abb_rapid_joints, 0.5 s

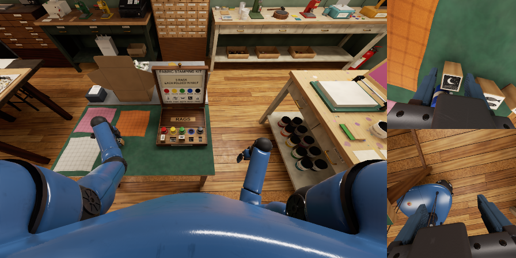R joints 22 -8 114 0 -106 -22, 360 -330 872, 0 0 -100, 0 -100 0, 94. L joints 36 28 62 0 -90 -115, 504 520 848, 0 0 -100, -98 -19 0, 52. Torso joints 745. Base. Head 0 58. Camera 99 0 1657, 53 0 -85, 0 -100 0
T_ROB_R: MoveAbsJ [22.3,-7.9,113.7,0.1,-105.6,-22.3], vmax, fine, tool0;
T_ROB_R: g_MoveTo 94.0;
T_ROB_L: MoveAbsJ [35.7,28.3,61.9,0.1,-90.3,-114.6], vmax, fine, tool0;
T_ROB_L: g_MoveTo 52.3;
Set_torso [745.2];
Set_base [0.0,0.0,0.0];
Set_head [0.1,58.0];

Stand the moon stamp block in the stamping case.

T_ROB_L: MoveAbsJ [35.7,28.4,62.0,0.1,-90.4,-114.6], vmax, fine, tool0;
T_ROB_L: g_MoveTo 34.1;
Set_base [-0.1,0.1,0.0];
Set_head [0.2,58.0];
